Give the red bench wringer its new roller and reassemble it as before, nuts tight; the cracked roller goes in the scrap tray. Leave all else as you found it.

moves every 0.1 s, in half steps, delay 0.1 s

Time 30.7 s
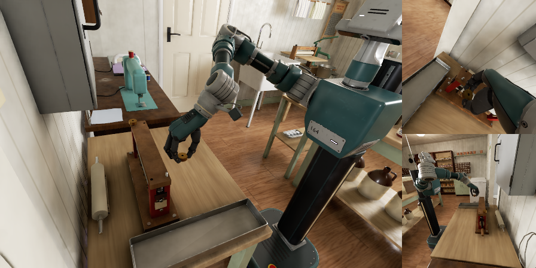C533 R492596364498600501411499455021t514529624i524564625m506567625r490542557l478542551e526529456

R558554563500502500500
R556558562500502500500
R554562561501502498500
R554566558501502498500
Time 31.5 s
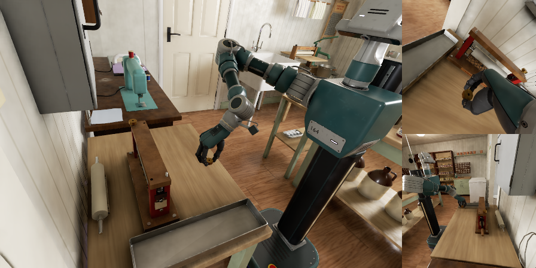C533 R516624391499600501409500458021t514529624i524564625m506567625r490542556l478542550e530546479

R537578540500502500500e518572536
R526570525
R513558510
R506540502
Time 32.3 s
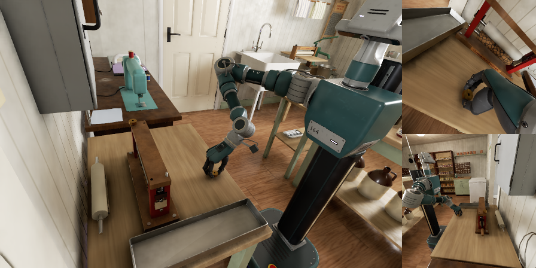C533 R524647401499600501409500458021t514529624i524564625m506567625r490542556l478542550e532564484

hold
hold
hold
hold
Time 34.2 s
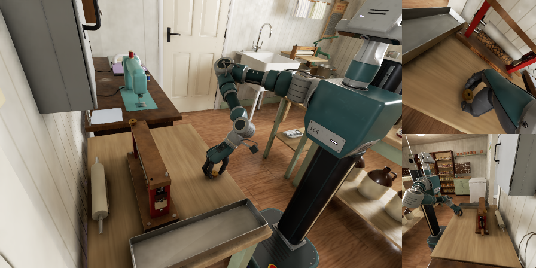C533 R525647400500600501409500459036t514522624i524572625m506573626r490542559l478541553e532564484

R492456501500504500500t501499500r500500504l500500502
R479452502500512500500t500499500r500500502l500500502
R458444506501522498500r500500502
R437434510501532498500
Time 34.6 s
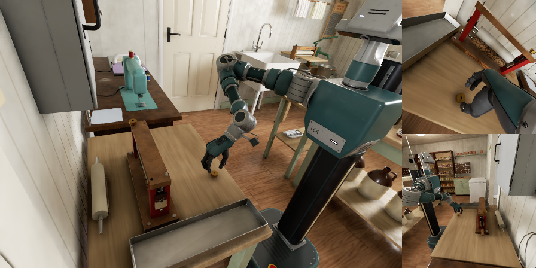C533 R523639400500600501408500461038t515520624i524574625m506574626r490541564l478540556e533560486

R425430514502540501500r500500502l500500502
R419432514502546501500
R416436512502552501500l501500501
R416438512502556501500
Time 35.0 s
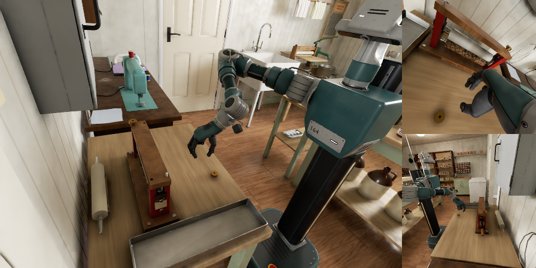C533 R506623404501600501400501491039t515520624i524574625m506574626r490541566l478539559e533554486

R415438514502556501500
R412438514502558501500
R412440514502560501500e477470448
R412442514502558501500e478472446
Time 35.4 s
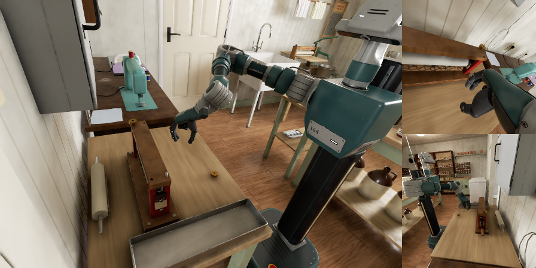C533 R489611406501600501404500529039t515520624i524574625m506574626r490541566l479539559e529548478

R411446516502556501500e479476442
R409446514502554501500
R409448514502550501500
R408452516500546503500
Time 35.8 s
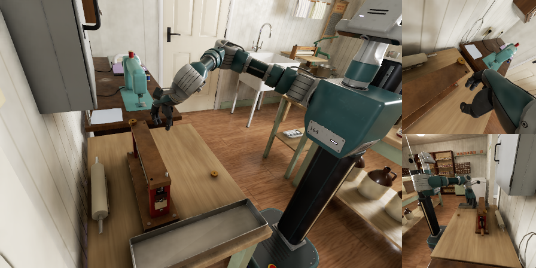C533 R467598411501600501429500571039t515520624i524574625m506574626r490541566l479539559e524543465

R411460516500540503500
R420472513502532501500
R441490508502520501500
R465504506502512504500
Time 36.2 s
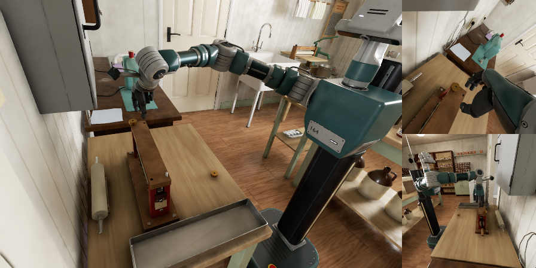C533 R448589414502600501454500589039t515520624i524574625m506574626r490541566l479539559e521541448

R486506505
hold
hold
R503500500500500500500
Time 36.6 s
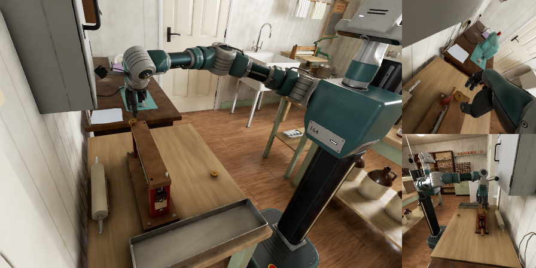C533 R443589415500600502459499591039t515520624i524574625m506574626r490541566l479539559e520542442

hold
hold
hold
R498514499
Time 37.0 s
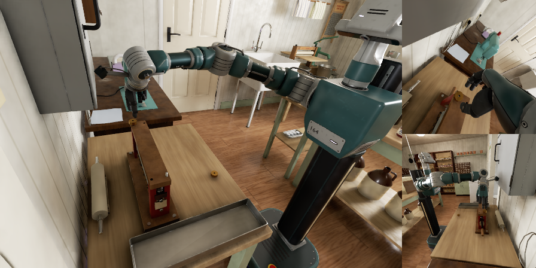C533 R442590415500600502459499591039t515520624i524574625m506574626r490541566l479539559e520542442

R494530498
R495540496
R500540497t500503500i499498500m500496500
R503532500t500505500i499495500m500494500
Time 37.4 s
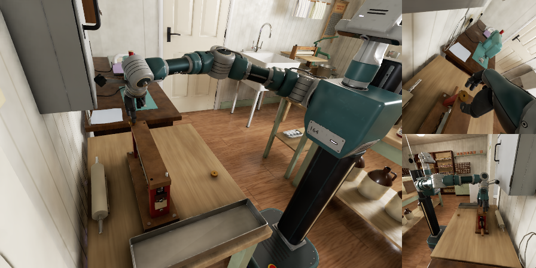C533 R441596415501600502459499591039t515520624i524574625m506574626r490541566l479539559e519545441

R503520500t500505500m500494500
R503508500t500505500i500496500m500494500
Rt500504500i500496500m500494500
Rt500504500i500496500m500499499
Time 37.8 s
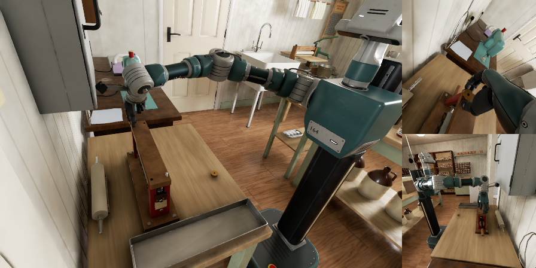C533 R441600415500600502459498591026t515526624i523568625m506567626r490541566l479539559e519548441

R504500498t500499500i500496500
Ri500498500
Rt501514497i500495499m500492498r500500498l500500499
Rt502526491i499489496m500486495r500500497l500500497
R504498498500496500500t502526491i498488496r500500497
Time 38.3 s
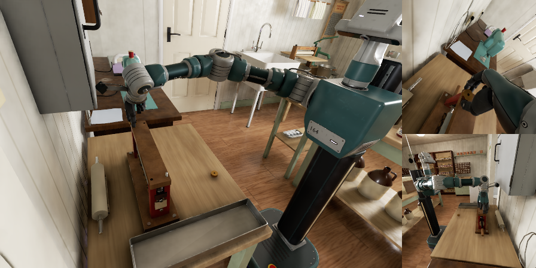C533 R441601415500600502459498591024t515527624i524565626m506566625r490541566l479539559e519548441

R504498498500476500500i498488496m500486495r500500497l501500498
R503498500499454502500t501523492r500500497l501501498
R504498501499442502500t501525491i498487496m499485494r500500497l501501498
R503498500500438500500t501524492i498488497r500500497l500500498
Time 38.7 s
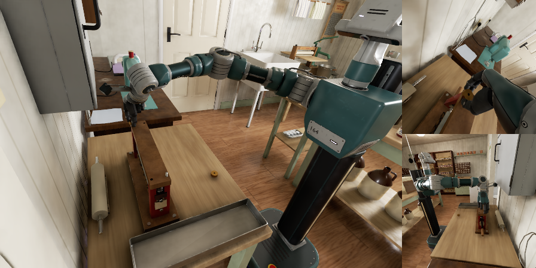C533 R441601415500600502443499582021t516529624i524565625m507566625r490541562l479540556e519547447

R503498500500432500500t501525491i498488496l500500498
R504498498500428500500t501524491r500501497l500500498
R504498498500426500500l500501498
R503498500498424499500t502527490i499487496m500485494r500501498
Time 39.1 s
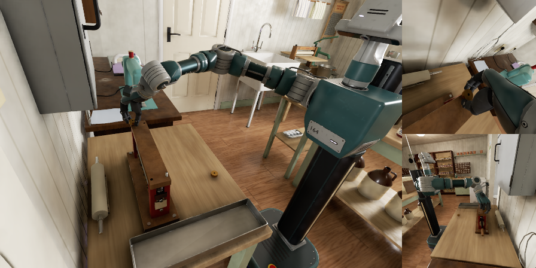C533 R441601415500600502414499550021t516529624i523564625m506565625r490541559l479540553e523547462

R503498500497422500500t502531488i498486495m500483493r500501498l500501499
R503498500499422502500t501527490i498488496m500485494l500501499
R504498498499422502500t502531488i498486495m499483493r499501499
R503496500499428502500t502529489i499487496m499484493
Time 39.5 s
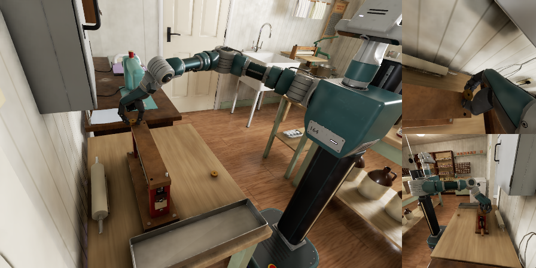C533 R441602415500600502401501487021t516528624i523564625m507565625r490542556l478542551e527550474

R501496498499454502500t501524492i499490497m499486495r500501499
Rt501526491i498489497m500486494
Rt501530488i498488496m500485493
Rt502533486i498486495m499483492
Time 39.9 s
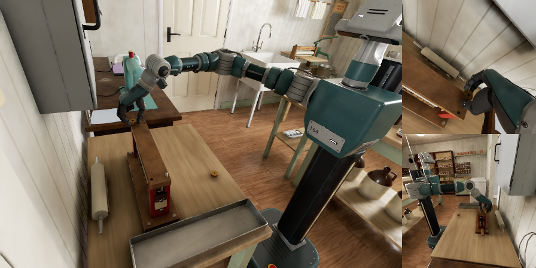C533 R441602415500600501411501454021t516528624i524563625m506564625r490543556l478542551e528553476

Rt502527490i498489496m499487494
Rt500509498i499497499m500495499
R503498500501500498500t500499500i500501500m501501500
Rt500499500i500502500m500502500
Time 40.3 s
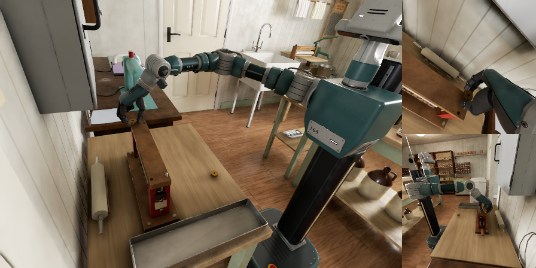C533 R441602415500600501411500454022t516527624i523563625m506564625r490543556l478542551e528553476

R504498498502500501500t500499500i500502500m500502500
Rt500499500i500502500m500502500
Rt500495500i500505500m500505500r500499501l500499501
Rt500490499i500511500m500510499r500499502
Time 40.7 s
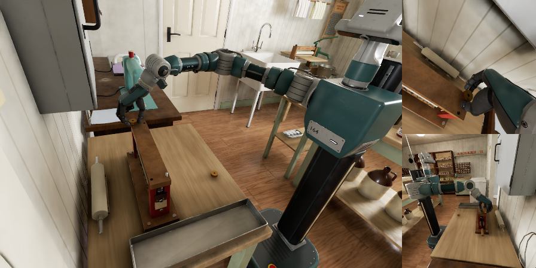C533 R441602415500600502411501453028t515524625i524567625m506567626r490543556l478542551e528552476

R508498499t500493500m500508500r500499505l501498505
R536498492i500505500m500505500r500499504l501499504
R564498488i500501500r500499506l501499506e517492530
R560498497r500499505
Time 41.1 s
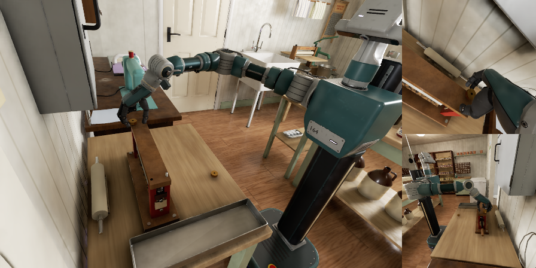C533 R445602413500600502411501454046t515516625i524576625m506579626r490541561l479540555e529552478

R543500512m500494499r500499504l500499503
R518500536m499492499
R498500553m499492499r500500501l500500501
R476502565m498495499
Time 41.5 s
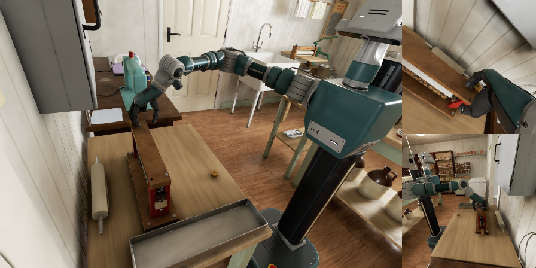C533 R453601416500600501412500452045t515516625i524576625m509577626r490540565l479539559e533552485

R459504564
R454504528m499503501
R458502486i500504501m500503501
R471494446i500501500m500503500
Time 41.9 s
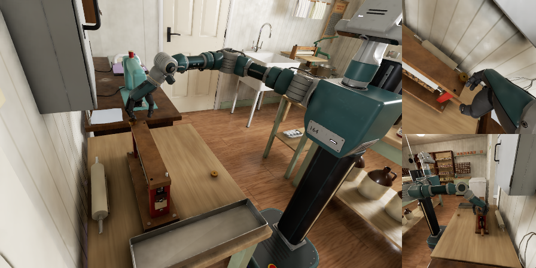C533 R445602426500600501411501454044t515516625i524576625m506574625r490540566l479539560e534553486

R484494431m500502500
R497496448
R500496483
hold
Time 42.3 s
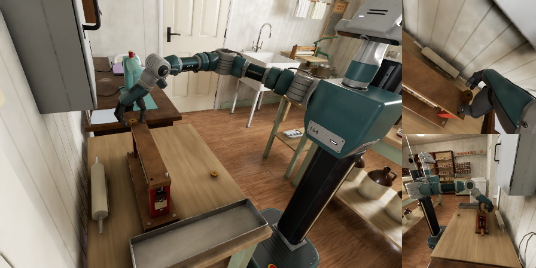C533 R441601415500600502411501454045t515517625i523577625m506577625r490540566l479539560e528552476

hold
hold
hold
hold
R505498496
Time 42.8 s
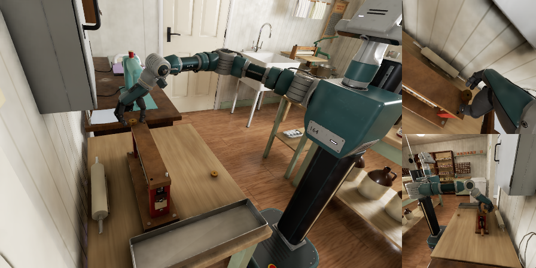C533 R441601415500600502411501454045t515517625i523577625m506577625r490540566l479539560e528552476

hold
hold
hold
R534500491e511494518
R566500485e519490532
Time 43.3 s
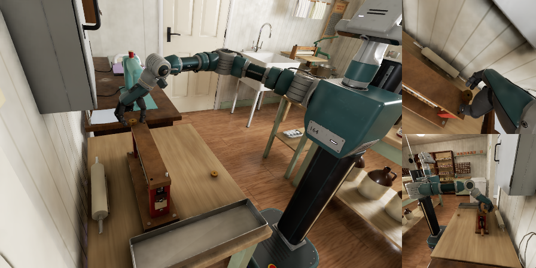C533 R441601415500600502411501454045t515517625i523577625m506577625r490540566l479539560e528552476

R564498495
R542498514m500495499
R518498536m500493499
R498500553m499494499
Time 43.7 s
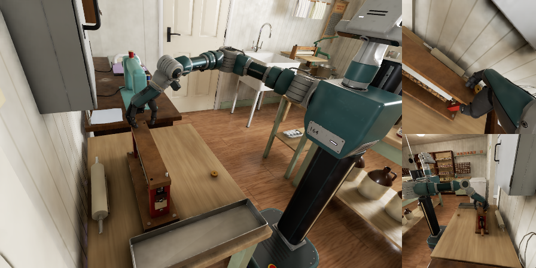C533 R452601413499600502412500453047t515516625i523577625m507580626r490540566l479539560e532551483

R476502562
R460504557
R455504526m499502501
R460502490i500505501m500503501
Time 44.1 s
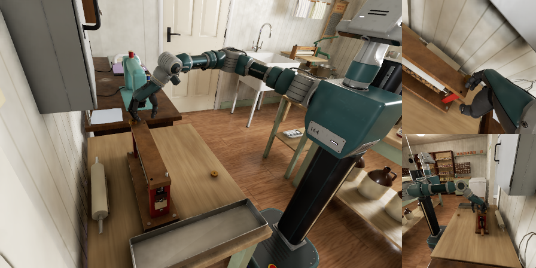C533 R449601425500600501412500453041t515516625i524572624m506574625r490540566l479539560e535552487

R487498458
R514496441
R536496435
R550496440i503496500
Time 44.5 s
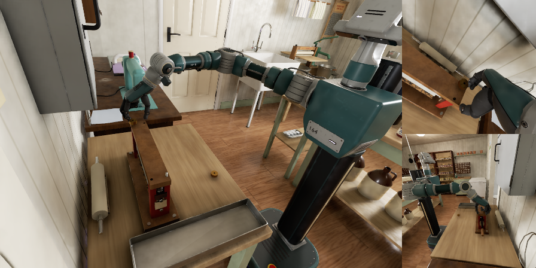C533 R443601421500600502411501455048t515517625i520582626m506577626r490540566l479539560e531552482

R550496473i502492500
R538498509i500498500m501490498e515498524
R517500538e518502529
R496502552e516504525
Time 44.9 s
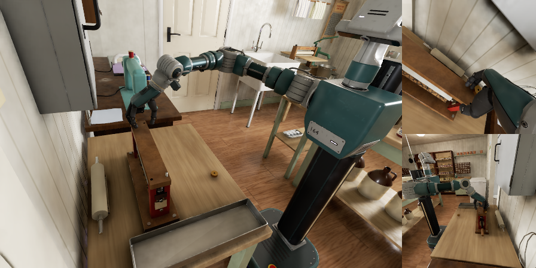C533 R452601413499600502411500454046t515516625i524577626m506577626r490540566l479539560e532551483

R476504559
R462504557m499504502
R455506526m499505502
R460502490i500506501
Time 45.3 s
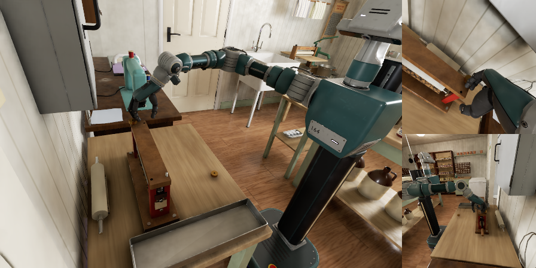C533 R449601425500600501412500453042t515516625i524572625m507575625r490540566l479539560e535552487

R488498456i500502500m500501500
R514494441
R537494438
R548496446
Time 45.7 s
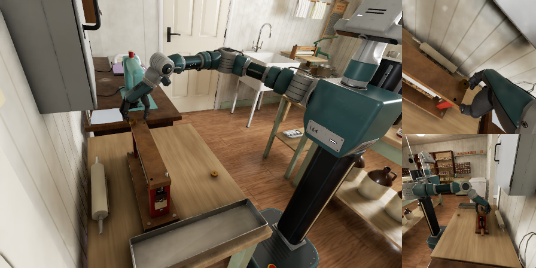C533 R443601420500600502411501455048t515517625i521583626m506577626r490540566l479539560e531551482

R551496476i501493500m501493499
R540498507i501498500m501489498
R518500536m500493499
R496500552m500496499
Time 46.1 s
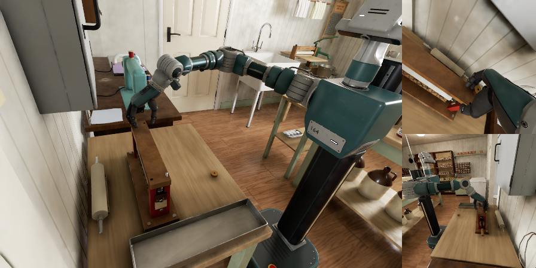C533 R452601413499600502411500454045t515516625i524576626m507578625r490540566l479539560e532551483

R476502559
R461504556m499503501
R456506525i499503500m499504501e487494480
R461504488i499506501m499503501e478492466
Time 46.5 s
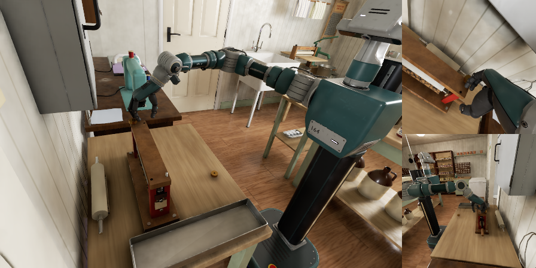C533 R450600423500600501412500453041t515516625i525572625m507573624r490540566l479539560e535553487

R488496456i500505500
R514494441m500502500
R537494438
R549496444i502494500
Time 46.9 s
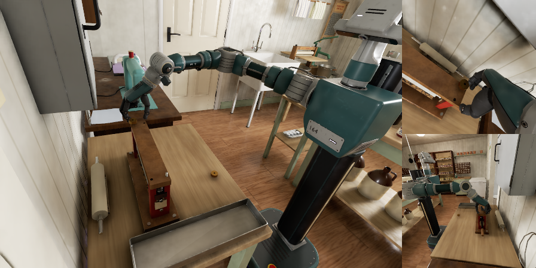C533 R443601421500600502411501455048t515517625i521583625m506576625r490540566l479539560e531551482

R551498476i501493500m501494499
R540498507i500497500m501489499
R518498536i500499500m500493499
R496500552
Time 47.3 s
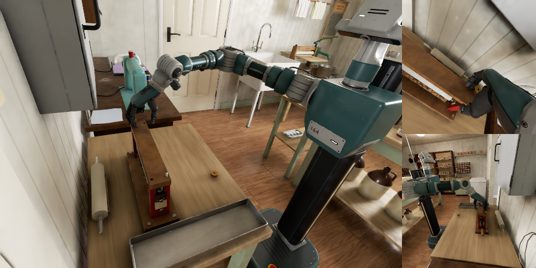C533 R452601413499600502411500454046t515516625i524576625m507578625r490540566l479539560e532551483

R476502559
R464504555m499503501
R456504525m499504501
R460502490i500506501m500503501
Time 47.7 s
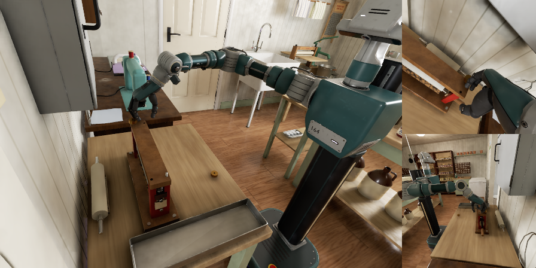C533 R449600425500600501412500453041t515516625i524572625m506573624r490540566l479539560e535552487

R488498456m500503501e478490466
R514496441
R537496438m500501500
R549498452i501492500
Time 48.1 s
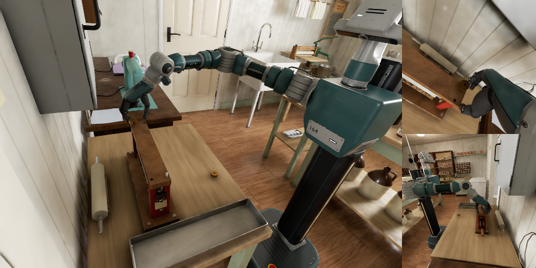C533 R443601420500600501411501454049t515517625i523584626m506577626r490540566l479539560e531551481

R547498480m501492499
R534498511m500492499
R516500535m500495499
R497500550m499497499
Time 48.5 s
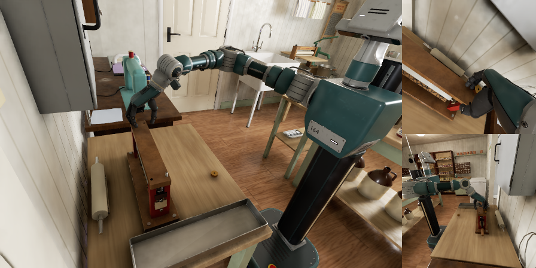C533 R452601414500600502411500454045t515516625i524577626m507577626r490540566l479539560e532550483

R477502560
R460506560m498504501
R458504523i500503500m499504501
R462500484m500503501
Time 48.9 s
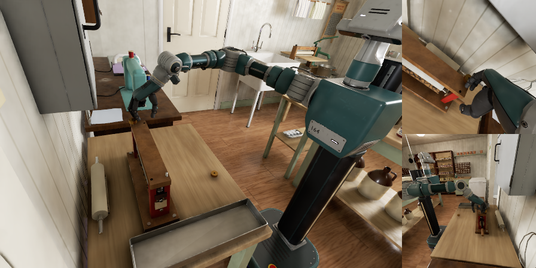C533 R450600424500600501412500453041t515516625i524572625m506573624r490540566l479539560e535552487

R474496448
R484494431e468486443
R495496446e482492464
Re494500488
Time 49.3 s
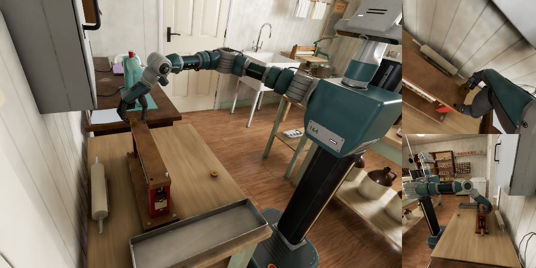C533 R441601417500600502411501454045t515517625i524577626m506576625r490540566l479539560e529550478

hold
R503498502
hold
hold
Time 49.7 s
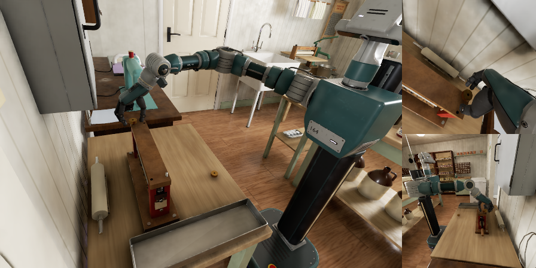C533 R441601415500600502411501454045t515517625i524577626m506576625r490540566l479539560e528550476

Rt500506500i500494500m500495500
hold
R503500500t500506500i500494500m500495500
Rt500505500i500494500m500495500
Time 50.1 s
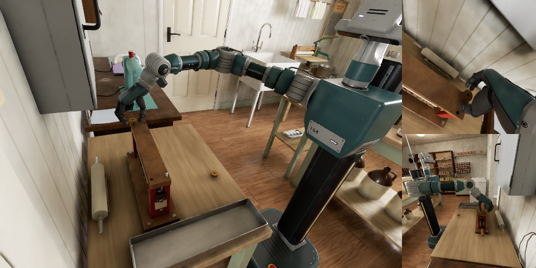C533 R441600415500600502411501454037t515521625i524573626m506572625r490540566l479539560e528550476

Rt500505500i500494500m500495500
R504498498t500505500i500494500m500495500
Rt499506500i500494500m500495500
Rt500501500i500494500m500499500
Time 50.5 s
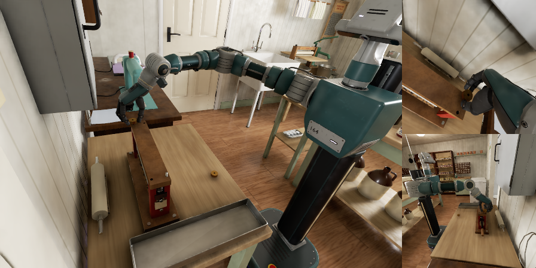C533 R441601415500600502411501454025t515526625i524566626m506567626r490540566l479539560e528550476

Rt500506498i499497499m500497499
R503496500t501513496i499495498m500495497r500500498l500500498
R503492500t502518495i498494497m500493497r500500497l501500497
R504488498t501513497i499494498m500494498
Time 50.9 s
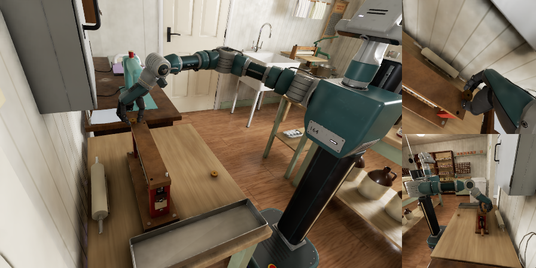C533 R441601415500600502411501454023t515526625i524564626m506566626r490540566l479539560e528550476

Rr500500497l501501497
Rr500500497
Rl500500498
Rt502513496i499493498r500500497l500500498
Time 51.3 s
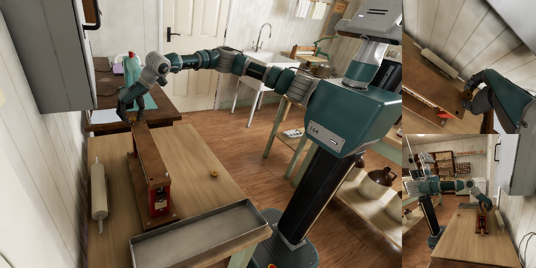C533 R441599415500600502411501454022t515528624i524564625m506566625r490540561l479540555e528550476

R503496500t502514496m500493497l500500498
R503484500r500501497l500501498
R504470501l500501498
R513468510t501514496
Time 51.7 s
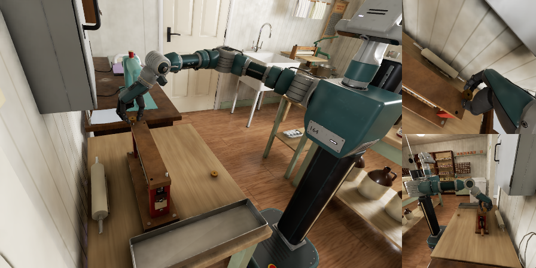C533 R441598415500600502411501454022t516528624i524564625m506566625r491541558l479540553e528549476

R525476524t501516496i498492498r499501499l500501499
R542492541500502500500t501517495i498491497m500492497
R555506556r499501499
R562522567r500502499
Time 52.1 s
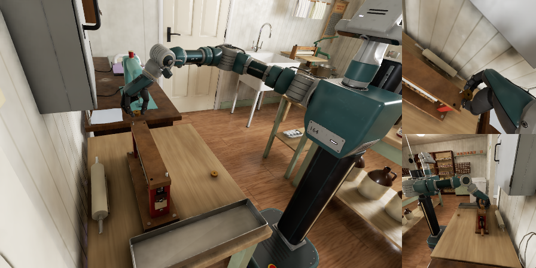C533 R446594420500600501411500454022t516528624i524564626m506566625r490542556l478542551e532549482

R564532568500502500500
R562542564
R562548561501502498500
R558554559
